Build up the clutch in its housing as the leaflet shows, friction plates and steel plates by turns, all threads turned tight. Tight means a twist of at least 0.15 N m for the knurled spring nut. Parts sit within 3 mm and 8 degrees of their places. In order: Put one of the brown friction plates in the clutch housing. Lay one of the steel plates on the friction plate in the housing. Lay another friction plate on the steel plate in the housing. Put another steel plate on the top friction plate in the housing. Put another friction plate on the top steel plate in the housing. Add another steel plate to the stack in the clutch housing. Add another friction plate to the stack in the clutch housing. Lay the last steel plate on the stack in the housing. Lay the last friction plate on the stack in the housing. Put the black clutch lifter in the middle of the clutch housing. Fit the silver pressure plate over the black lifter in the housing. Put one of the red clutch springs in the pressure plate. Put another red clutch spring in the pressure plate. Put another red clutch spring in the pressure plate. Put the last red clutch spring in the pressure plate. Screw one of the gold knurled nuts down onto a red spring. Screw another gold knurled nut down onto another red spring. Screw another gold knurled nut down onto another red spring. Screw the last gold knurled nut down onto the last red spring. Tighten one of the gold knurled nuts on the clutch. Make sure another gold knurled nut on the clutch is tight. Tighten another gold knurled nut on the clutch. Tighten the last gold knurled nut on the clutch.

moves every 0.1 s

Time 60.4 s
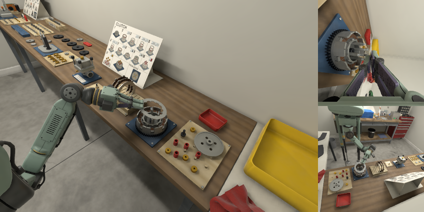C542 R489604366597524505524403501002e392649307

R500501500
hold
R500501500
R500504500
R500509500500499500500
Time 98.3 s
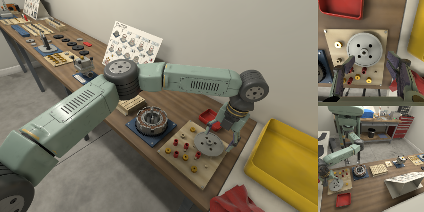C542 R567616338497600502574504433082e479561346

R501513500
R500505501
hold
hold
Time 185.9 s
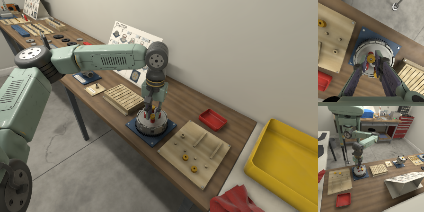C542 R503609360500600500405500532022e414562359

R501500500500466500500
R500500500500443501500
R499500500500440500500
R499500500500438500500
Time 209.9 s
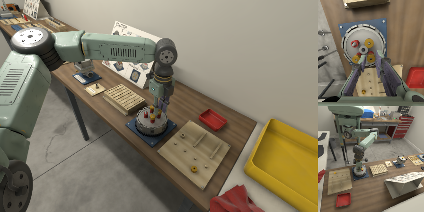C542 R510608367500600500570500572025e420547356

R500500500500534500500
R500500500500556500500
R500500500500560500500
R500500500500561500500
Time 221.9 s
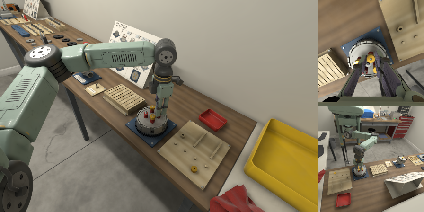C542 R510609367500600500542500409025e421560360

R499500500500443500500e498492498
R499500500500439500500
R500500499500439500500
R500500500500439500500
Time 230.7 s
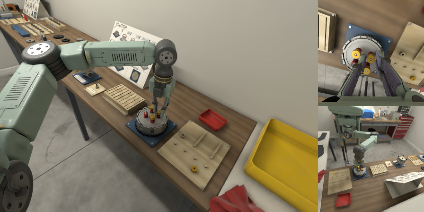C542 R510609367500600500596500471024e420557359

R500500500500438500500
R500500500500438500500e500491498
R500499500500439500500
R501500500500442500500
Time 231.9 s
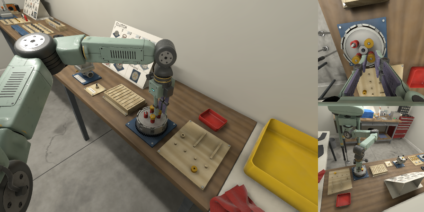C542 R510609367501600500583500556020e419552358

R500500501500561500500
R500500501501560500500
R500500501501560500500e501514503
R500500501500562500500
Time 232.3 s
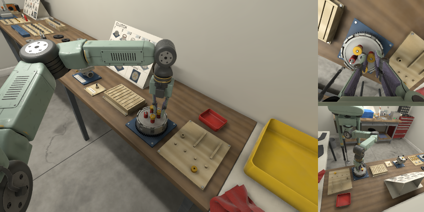C542 R509609367500600500596500471019e420558359

R501500501500562500500
R501500501500561499500
R501500501500554499510
R501500500500512499506
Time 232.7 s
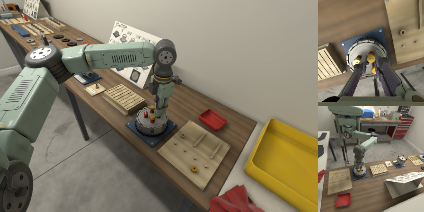C542 R509609368500600500541500409020e421562360

R501500500500467500500
R500500500500444500500
R499499500500439500500e497491498
R499500499500438500500
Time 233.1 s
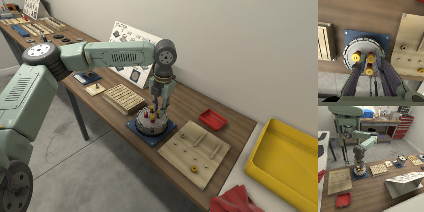C542 R510609368500600500588500452025e420559359

R500500499500439500500
R500500499499439500500
R500500500499439500500
R500500500499438500500e499489497
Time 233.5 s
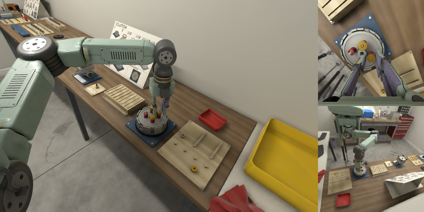C542 R509609367500600499592500538025e420553358

R501500500500448500484
R500500500500488500500
R500500500500534500500
R500500500500556500500
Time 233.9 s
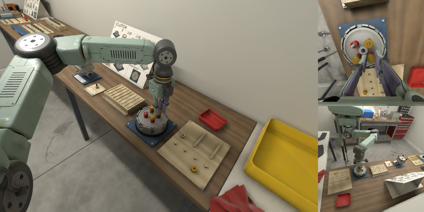C542 R510609367500600500584500555020e420552358

R500500500501560500500e500515504
R500500500501562499500
R500500500500562499500
R500500500500562500500
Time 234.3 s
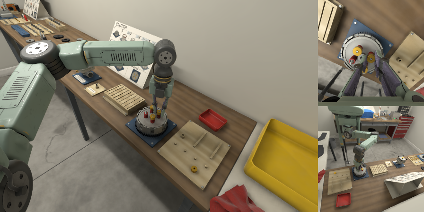C542 R510609368501600500595499470019e420558359

R500500500500558500500
R500500500500545500500
R500500500500531500500
R500500500500488500500
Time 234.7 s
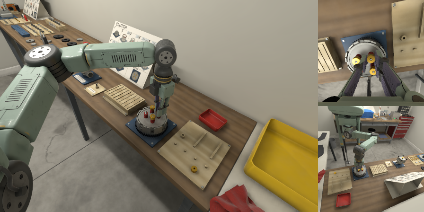C542 R510609368500600500558500418019e420561360

hold
hold
hold
hold
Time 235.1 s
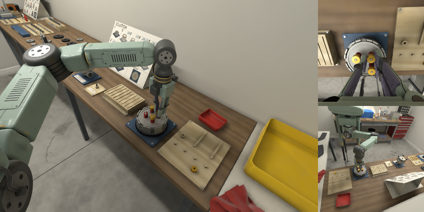C542 R510609368500600500572500430019e420560359

R500500500500499500510
R500500500500499500506
hold
R500500500
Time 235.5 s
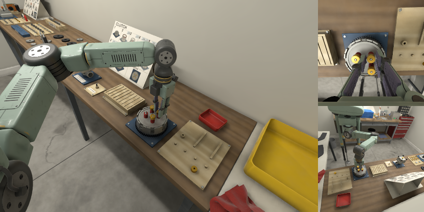C542 R510609368500600500572500431025e420560359

R500496500
R500489500
R505484492500504500500
R514481477500512500500
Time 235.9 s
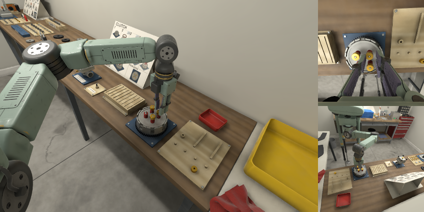C542 R511604365500600500569500428025e421558359

R525484461500520500503
R532491450500525500500
R536497444500528500500
R536501443500529500500
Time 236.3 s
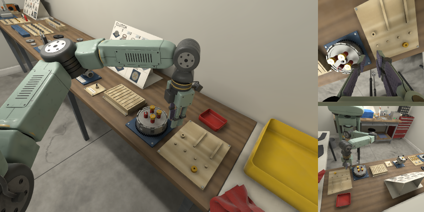C542 R525601344500600500538500408028e434555359

R536503443500529500500e548504496
R535508445500527500500
R533518449499525500500
R526533459499521500500
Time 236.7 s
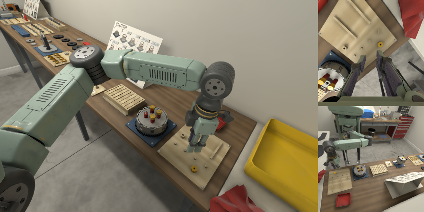C542 R539606322499600500501500400028e454557356

R519540470499515499500
R510536483500509499500
R504524493
R501511499
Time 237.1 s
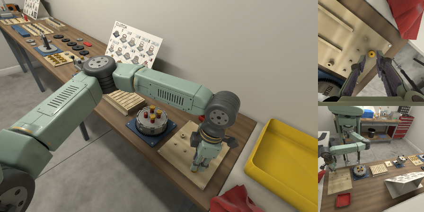C542 R543619315500600500489500401028e462564355

hold
hold
hold
R500504499500501500500
R499509499500502500500
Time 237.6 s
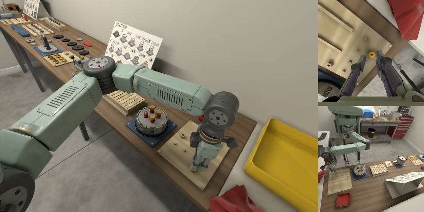C542 R543620315500600500489500401028e462564355

R499513499500502500500
R500514500
R500513500
R500511500
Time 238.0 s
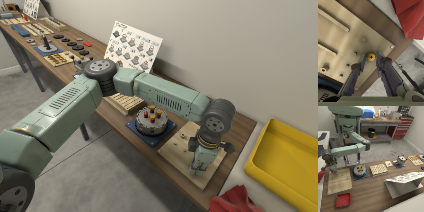C542 R542626315500600500487500401028e462567356

R500507500
R500503500500500500485
hold
R500500500500499500500
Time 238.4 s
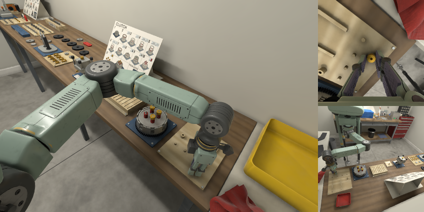C542 R542628315500600500487500401022e462568356

hold
hold
R500492500
R499482501
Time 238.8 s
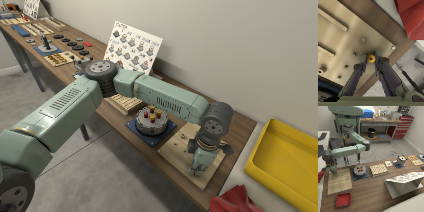C542 R542626315500600500488500401019e461567356

R494467507
R487456515e484483503
R480451523499501500500
R474455530
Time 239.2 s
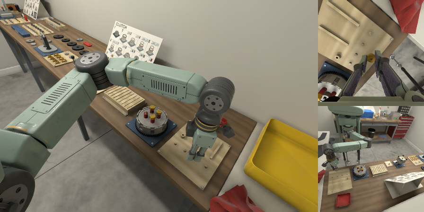C542 R537610321501600500487500401019e455560357

R466468538500501501500e457476504
R461483543501502501500e450479503
R458493547
R456498549500502500500
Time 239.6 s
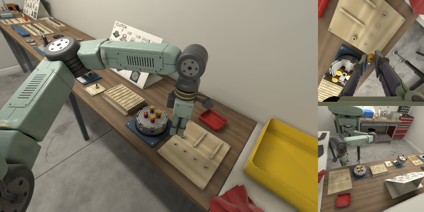C542 R522600338500600500485500401019e435554359

R457501548
R458502547500502501500e453493494
R458502547e457489491
R461502543e462497492
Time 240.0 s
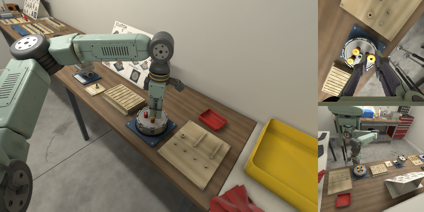C542 R501601361500600499483499401019e410554356

R474508529500501500500e476510497
R486514517e487510499
R495512507
R498506501
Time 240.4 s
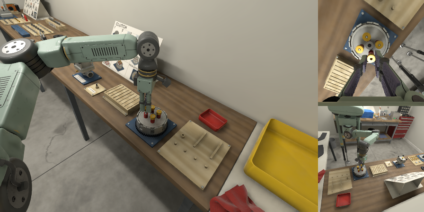C542 R496605367500600499482499402019e407556356

R500501499
hold
hold
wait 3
R499501500501500500500
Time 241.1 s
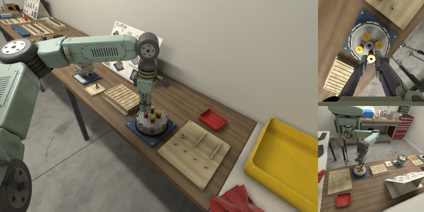C542 R496605367500600499482499402019e407556356

R499503500
R499505500
R500505500
R500505500
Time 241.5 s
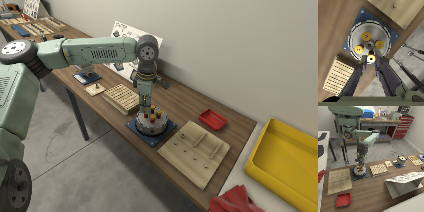C542 R496607367500600500482500402019e406557356

R500505500
R500505500
hold
hold
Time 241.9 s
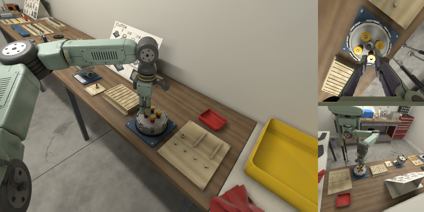C542 R496608367500600500482500402019e406558356

R501501500500525500506
R501501500500550500500
R501501500500559500500
R501501500500561500500
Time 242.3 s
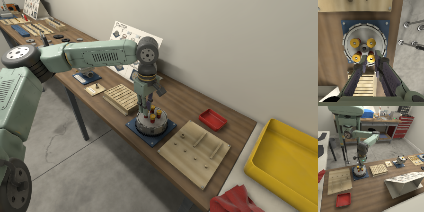C542 R496608367500600500425500434019e407561357

R500501500500562500500e501499500
R500501500500563500500e499495499
R500501500501562500500
R500501500501562500500
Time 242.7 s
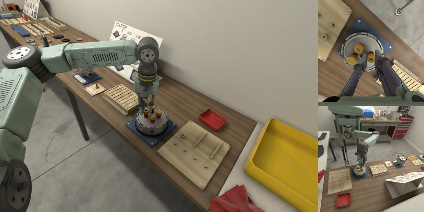C542 R496608367500600500402500518019e407561357

R500501500500561500500e499496499
R500501500500554500510
R499501500500511500505
R500501500500467500500
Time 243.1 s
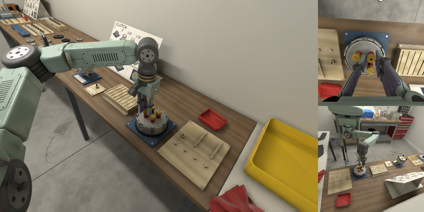C542 R496609367500600500417500556025e407561357

R500500500500443500500
R500499500500439500500
R500500501500439500500
R500500501500438500500
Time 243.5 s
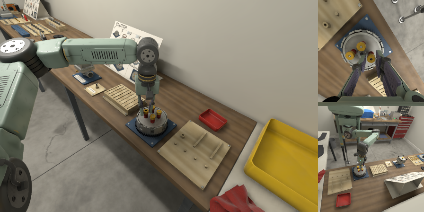C542 R496609367500600500404500473025e406556356

R500500500500438500500e499481495
R500499500500438500500
R500499500500439500500
R500500500500446499491
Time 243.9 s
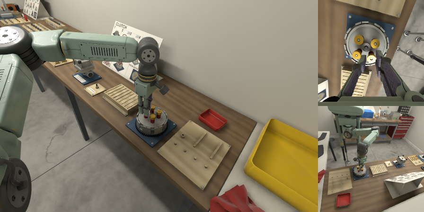C542 R496608367500600500461500408025e407548354

R499500500500488499500
R500500500500534500500
R500500501500557500500
R500500500500561500500
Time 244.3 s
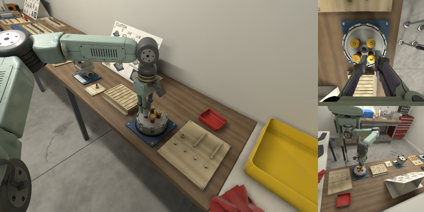C542 R496608367500600500425500434020e406550354

R500500500500561500500
R500500500500562500500
R500500500500563500500
R500500500501562500500
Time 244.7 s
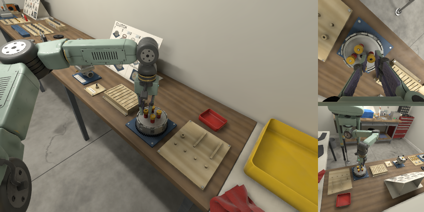C542 R496609367500600500402500518020e406557356

R500500500501561500500
R500500500500553500510
R500500500500512500505
R500500501500467500500
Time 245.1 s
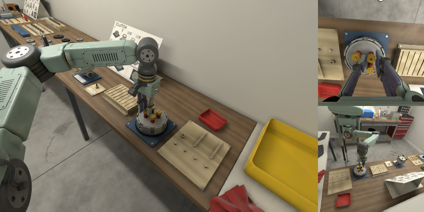C542 R496609367500600500412500548025e407560357

R500500500500444500500
R500500500500439500500
R500500500500438500500
R500500500500439500500
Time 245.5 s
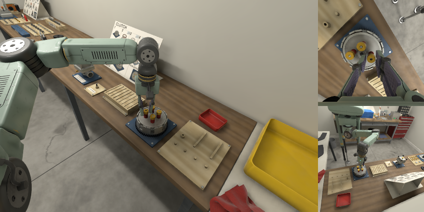C542 R496609367500600500404500472025e406555356

R500500501500439500500
R499500501500439500500
R499500500499439499500
R500500500500448499491
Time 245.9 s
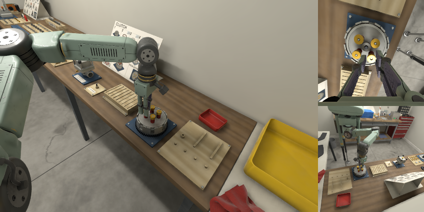C542 R495609367500600500460500408025e406549354

R500500500500488500500
R500500500500533500500
R500500500500556500500
R500500500500561500500
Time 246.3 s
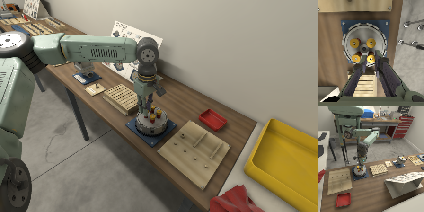C542 R496609367500600500424500434020e406551355

R500500500500561500500
R500500499500562500500
R500500499501561500500
R499500499500560500500
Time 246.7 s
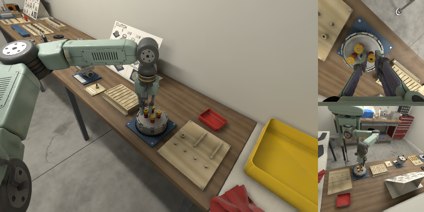C542 R496609367500600500402500519020e406557356

R499500500500562500500
R499500500500552500510
R499500500500511500505
R499500500500467500500
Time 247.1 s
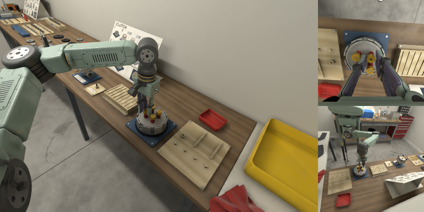C542 R496609367500600500417500556025e407561357

R500500500500444500500
R500500500500439500500
R500500501500439500500
R500500501499438500500e499481495
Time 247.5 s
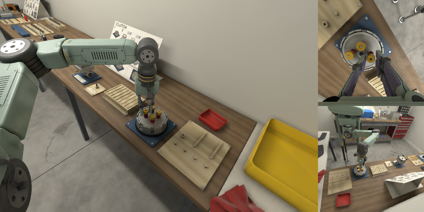C542 R496609367500600500404500472025e406556356

R500500500499439500500
R500500500500439500500
R500500500500438500500
R500499500500442499500
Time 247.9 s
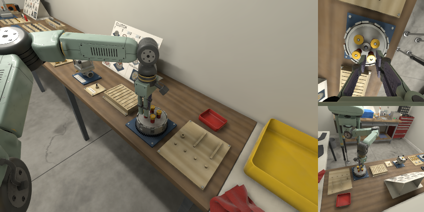C542 R496609367500600500461500408025e406548354

R500499500500464500500
R500500500500486500500
hold
hold
